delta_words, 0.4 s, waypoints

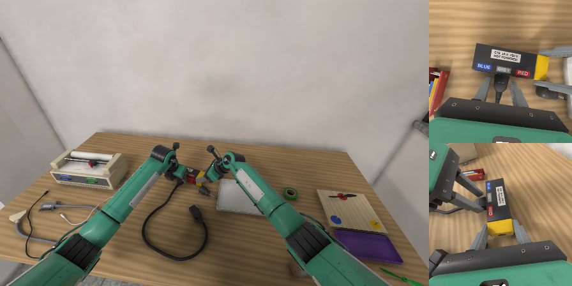R -61 634 620, -66 69 28, 38 0 92, 55. L -159 635 605, 14 93 34, 92 0 -38, 44. Camera 1477, 0 58 81, 100 0 0

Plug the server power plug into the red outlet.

R right 1 down 17 near 2 tipnear 1 tipright 1 close 10 L right 3 down 16 away 6
